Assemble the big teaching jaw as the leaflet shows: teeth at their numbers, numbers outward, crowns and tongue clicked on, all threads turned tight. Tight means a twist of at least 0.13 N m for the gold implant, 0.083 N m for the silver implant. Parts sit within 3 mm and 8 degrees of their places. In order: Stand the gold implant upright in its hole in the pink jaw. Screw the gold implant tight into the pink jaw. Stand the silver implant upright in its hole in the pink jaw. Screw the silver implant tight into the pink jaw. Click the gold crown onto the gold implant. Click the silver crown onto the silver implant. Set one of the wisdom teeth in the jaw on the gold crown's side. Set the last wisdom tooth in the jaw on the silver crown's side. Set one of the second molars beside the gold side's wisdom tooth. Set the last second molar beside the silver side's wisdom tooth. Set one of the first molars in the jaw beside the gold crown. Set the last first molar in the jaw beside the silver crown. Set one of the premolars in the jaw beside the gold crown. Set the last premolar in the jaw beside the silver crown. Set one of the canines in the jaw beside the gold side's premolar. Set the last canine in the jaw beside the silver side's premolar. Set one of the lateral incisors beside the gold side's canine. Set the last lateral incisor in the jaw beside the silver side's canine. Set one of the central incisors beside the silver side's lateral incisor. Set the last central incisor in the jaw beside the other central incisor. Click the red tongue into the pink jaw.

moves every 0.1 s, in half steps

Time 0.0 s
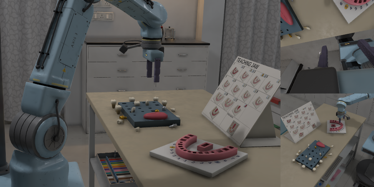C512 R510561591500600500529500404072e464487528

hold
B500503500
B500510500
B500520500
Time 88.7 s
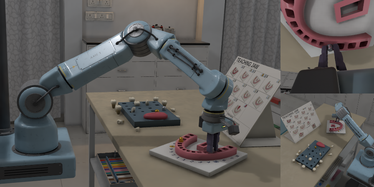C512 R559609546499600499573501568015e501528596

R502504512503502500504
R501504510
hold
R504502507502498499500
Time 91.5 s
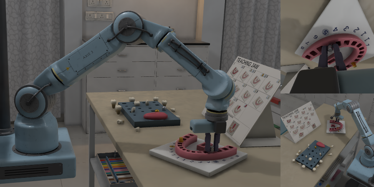C512 R562609549500600500402500480015e494518571

R493502495498550501500
R493504495500574503500
R493508495501588502500
R493510498501582502500
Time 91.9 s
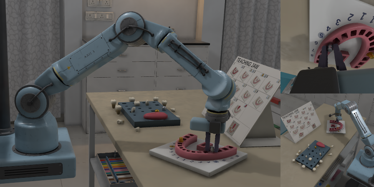C512 R562609548500600500406500534015e496519576

R492512499500564503500
R493512501500536503500
R494512502501514502500
hold
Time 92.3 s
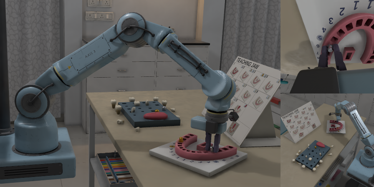C512 R562609547500600500416500555015e497520579

R493512504
hold
R493512504501504502500
R493512504501522502500
R493512504501542502500
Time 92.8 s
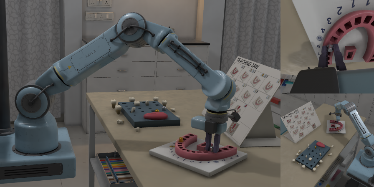C512 R562609547500600500423500564015e497520579

R493512504503564503500
R493512504503576503500
R493512504501570502500
R494512505501554502500
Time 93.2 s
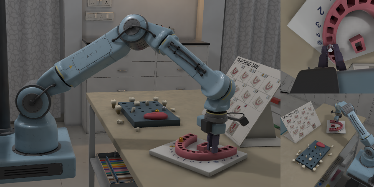C512 R561609546500600500463500593015e498522584

R495512507503530503500
hold
hold
R496512508501522502500
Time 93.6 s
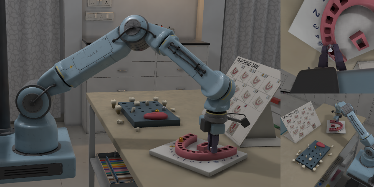C512 R561609546500600500473500596015e499523585

R495512510501544502500e505508512
R495512510503562503500
R495512510503576503500
R496512511501582502500
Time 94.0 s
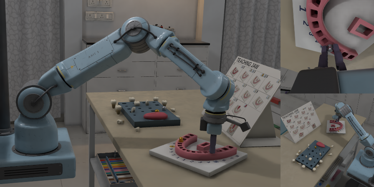C512 R560609546500600500523500597015e500525589

R496512511501580502500
R498512513503570500500
R500512513503554500500
R502512512501530502500
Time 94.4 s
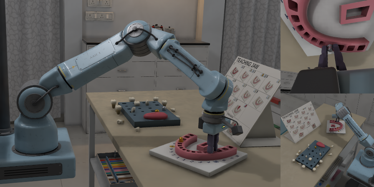C512 R559609546500600501564500577015e501528594

hold
hold
R502512512503514500500
R502512512503530500500
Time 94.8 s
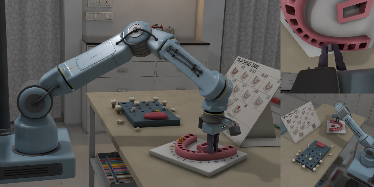C512 R559609546500600501571500571015e502529595

R502512512501534502500e508520522
R503512513501532502500e510526528
R505512512503520500500e510522521
hold
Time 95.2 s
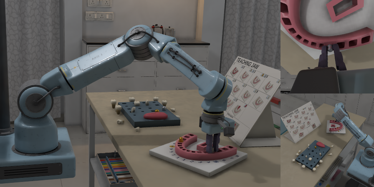C512 R559609546500600501583500556015e503532599

hold
hold
R502504509500500500510
R501498507500500500504e501504510
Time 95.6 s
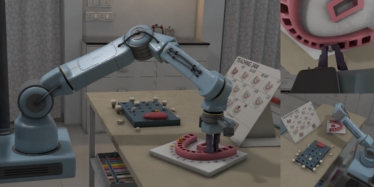C512 R559609546499600500583500556021e503532599

R501496507e501504507
R502496506502496499500e500502503
R505498503502474499500e500498497
R507498502502446499500
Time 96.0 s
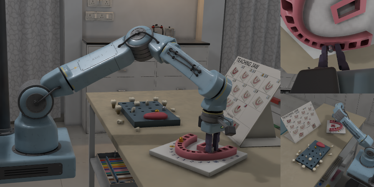C512 R558609547499600501575500567019e503533600

R508498501502420499500
R510498499502406499500
R511498501502396499500
R511498504502396499500
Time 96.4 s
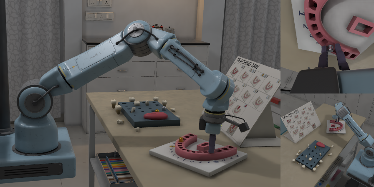C512 R560609546498600500514500599019e501528594

R510498505502394499500
R510498505502394499500
R509498508502396499500
R506498508502396499500
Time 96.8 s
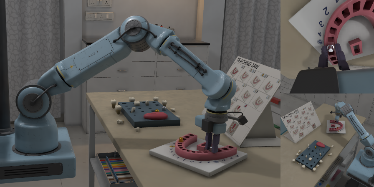C512 R561608546499600500440499580019e499524586

R505498509502396499500
R503500510501394502500
R502500512501394502500
R501500510500394500500
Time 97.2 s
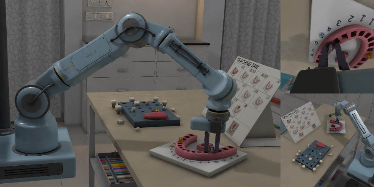C512 R562608548499600500401499515019e497520579

R496500508500396500500
R496498508500398500500
R497498505501412502500
R495500504501432502500
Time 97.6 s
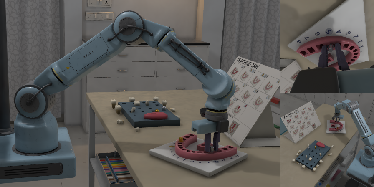C512 R562608549499600500415499448019e495518573

R496500501500462500500
hold
hold
hold
hold
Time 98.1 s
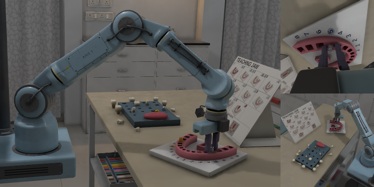C512 R562608549500600500421500439019e494517572

R495500497498500501490
R493498495
hold
R495498494500504500500
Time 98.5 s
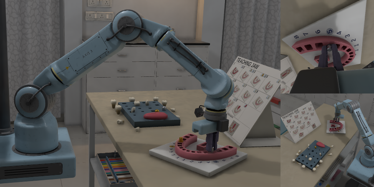C512 R561608549500600500421500439011e494517572

R499502498500526500496
R500502497500554500500
R500502497500582500500
R500502497501600502505
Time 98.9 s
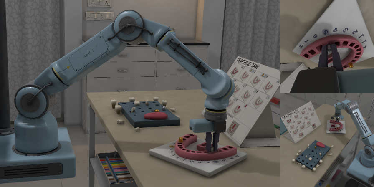C512 R561608548500600500402500480010e495518575

R500502497501608502500
R499502498501610502500
R499502498500610500500
R497502500500610500500
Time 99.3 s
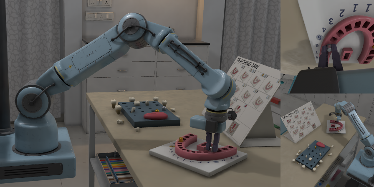C512 R561608547499600500419499558010e498521582

R497502500501606502500
R496502501503608500500
R497502503502608499500
R497504503500606500500
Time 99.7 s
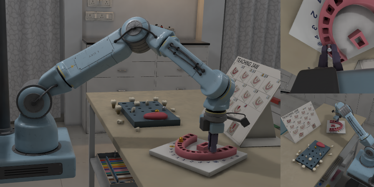C512 R560608547500600501486499599010e500525590

R498504504500590500500
R500504506502570499500
R500502506502540499500
R501502504500514500510
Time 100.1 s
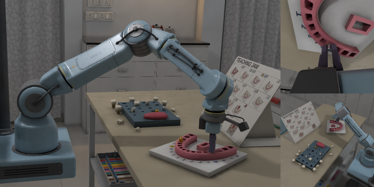C512 R560608546500600501529499596010e501528595

R500502503501502502509
R500502500
hold
R501502502502496499500
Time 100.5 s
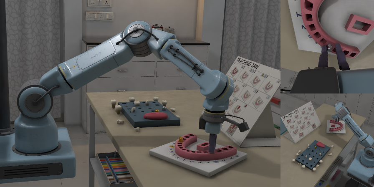C512 R560608546499600501528499596019e502528595

R503502500502474499500
R504502502500446500500
R506502500499422498500
R507502502499404498500
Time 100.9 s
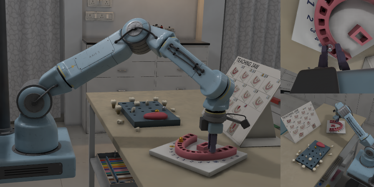C512 R560608546500600501484499599019e501526591

R508502504500396500500
R508502504500394500500
R507502505500396500500
R504502505500396500500
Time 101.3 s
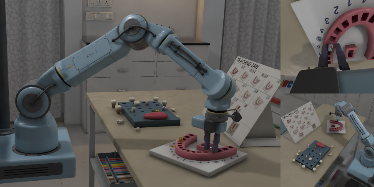C512 R562608547499600501419499558019e498522584

R502502506500394500500
R502502506500394500500
R501502504500396500500
R500502506500400500500
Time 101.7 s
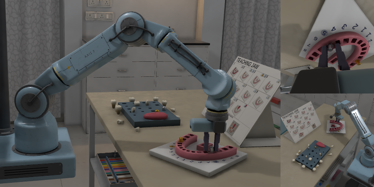C512 R562608548499600500402499482019e496519577

R498502504500416500500
R498502504499436498500
R498502504499464498500
R498502501498488501500
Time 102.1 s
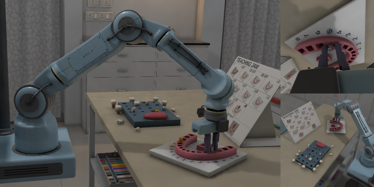C512 R561608549500600500417500445019e494517573

hold
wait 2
R499500498500502500489
R497500497
hold
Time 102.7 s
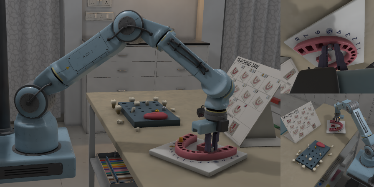C512 R561608549499600499417499445012e494517573

R497500497500506500500
R500500497500530500500
R500500497500556500500
R502500496500582500497
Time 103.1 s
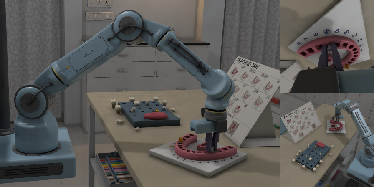C512 R561608549499600499407499464011e495518575

R502502496500602500500
R500502497500608500500
R500502497500608500500
R499502498500610500500
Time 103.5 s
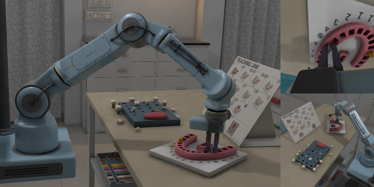C512 R561608548499600500409499541011e498521582

R499502498500610500500e509514529
R497502500499608498500
R497502500499610498500
R497502503500610500500
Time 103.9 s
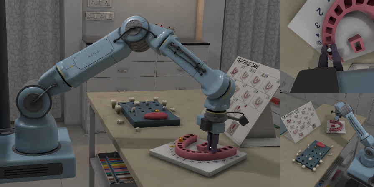C512 R561608547499600499469500595010e500525589

R498502504502608499500
R498502504502608499500
R500502506500604500500
R500502506500590500500
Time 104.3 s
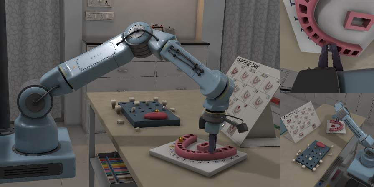C512 R560609546499600500548500588010e502530597

R501502507499570498500
R502502506499538498500
R502502506500512500509
R501502504
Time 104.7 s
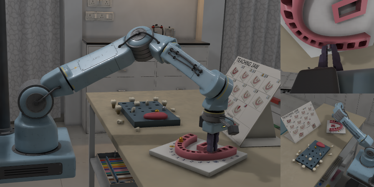C512 R559609547499600500574501567011e503533600

R498502501
hold
R501502502502494499500
R503502500502472499500
